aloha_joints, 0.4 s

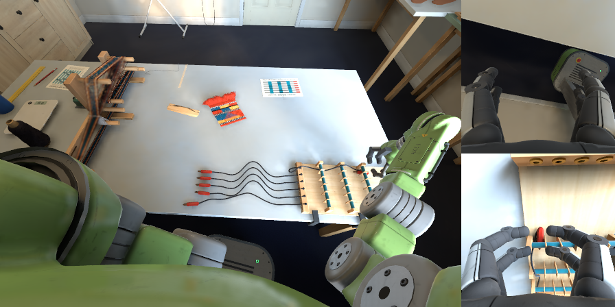R joints 30 21 52 26 138 122 -82, 548 -462 796, 0 1 -100, -98 -18 0, 23, tips 18 -20 130, 18 20 131, -18 19 130, -18 -19 130. L joints 88 -45 80 79 117 152 141, 95 497 821, 0 0 -100, 37 -93 0, 126, tips 18 74 147, 18 -74 147, -18 -74 147, -18 74 147. Torso joints 629. Base. Camera 98 15 1460, 49 12 -86, 23 -97 0
[1.527, -0.784, 1.403, 1.375, 2.034, 2.654, 2.457, 1.00, 0.018, 0.074, 0.147, 0.018, -0.074, 0.147, -0.018, -0.074, 0.147, -0.018, 0.074, 0.147, 0.518, 0.359, 0.901, 0.456, 2.412, 2.132, -1.437, 0.19, 0.018, -0.020, 0.130, 0.018, 0.020, 0.131, -0.018, 0.019, 0.130, -0.018, -0.019, 0.130, 0.629, 0.000, 0.000, 0.000]

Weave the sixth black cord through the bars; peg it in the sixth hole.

[1.527, -0.785, 1.403, 1.376, 2.034, 2.653, 2.458, 1.00, 0.018, 0.074, 0.147, 0.018, -0.074, 0.147, -0.018, -0.074, 0.147, -0.018, 0.074, 0.147, 0.532, 0.392, 0.869, 0.446, 2.423, 2.109, -1.438, 0.19, 0.018, -0.019, 0.130, 0.018, 0.020, 0.131, -0.018, 0.019, 0.130, -0.018, -0.019, 0.130, 0.629, 0.000, 0.000, 0.000]
